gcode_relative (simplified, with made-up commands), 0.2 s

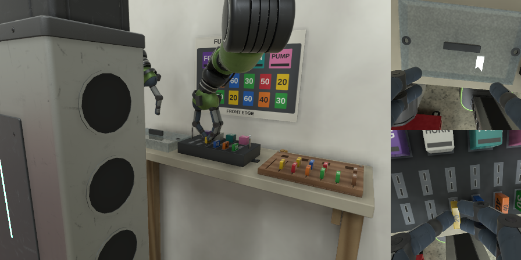R 409 53 922, 0 -11 -99, -2 -99 11, 2, tips 0 -9 143, 12 10 146, -12 10 146. L 405 312 986, 4 1 -100, -1 -100 -1, 80, tips 0 49 145, 12 -48 147, -12 -48 147. Base. Camera -296 -344 1118, 83 52 -22, 54 -84 1

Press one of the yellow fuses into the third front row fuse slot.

T1 G91 G1 X0.0 Y0.0 Z0.0 A0.0 B0.0 C0.0 S0.0
T1 M100 (thumb) 0.0 -1.0 1.5
T1 M100 (index) 0.0 -0.1 -1.0
T2 G91 G1 X-0.4 Y-0.1 Z0.2 A0.0 B0.0 C0.0 S80.6
